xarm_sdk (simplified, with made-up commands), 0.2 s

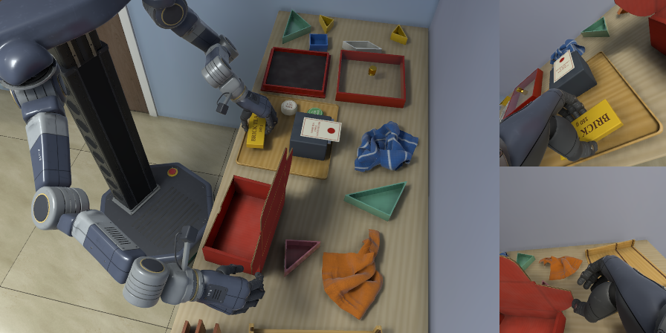R 710 -214 991, -9 67 -74, 99 13 0, 26, tips 15 26 124, 21 67 125, 4 67 126, -12 68 122, -28 70 109. L 402 217 848, 0 0 -100, -86 -52 0, 47, tips 16 -12 125, 21 -74 125, 4 -74 125, -13 -74 121, -27 -71 109. Base. Camera 954 -479 1863, -38 45 -81, 78 62 -3
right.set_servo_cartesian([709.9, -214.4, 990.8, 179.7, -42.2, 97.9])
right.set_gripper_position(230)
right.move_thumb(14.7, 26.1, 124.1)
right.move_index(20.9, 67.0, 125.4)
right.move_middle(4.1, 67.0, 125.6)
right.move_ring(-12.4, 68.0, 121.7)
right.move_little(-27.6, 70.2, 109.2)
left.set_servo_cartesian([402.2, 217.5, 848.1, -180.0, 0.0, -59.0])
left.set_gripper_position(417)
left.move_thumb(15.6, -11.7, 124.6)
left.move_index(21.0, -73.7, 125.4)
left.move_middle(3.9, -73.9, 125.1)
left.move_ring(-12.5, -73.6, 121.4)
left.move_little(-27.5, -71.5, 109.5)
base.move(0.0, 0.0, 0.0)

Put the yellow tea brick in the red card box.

right.set_servo_cartesian([709.7, -214.8, 990.5, 179.7, -42.2, 97.9])
right.set_gripper_position(228)
right.move_thumb(14.6, 26.4, 124.9)
right.move_index(20.9, 67.2, 125.5)
right.move_middle(4.1, 66.5, 124.8)
right.move_ring(-12.4, 68.1, 121.7)
right.move_little(-27.5, 70.7, 109.3)
left.set_servo_cartesian([405.9, 208.4, 879.0, -179.9, 0.0, -59.0])
left.set_gripper_position(287)
left.move_thumb(15.6, -32.6, 121.6)
left.move_index(21.0, -63.7, 123.4)
left.move_middle(4.1, -68.7, 123.9)
left.move_ring(-12.4, -70.7, 120.9)
left.move_little(-27.4, -71.3, 109.4)
base.move(-0.1, -0.2, 0.0)
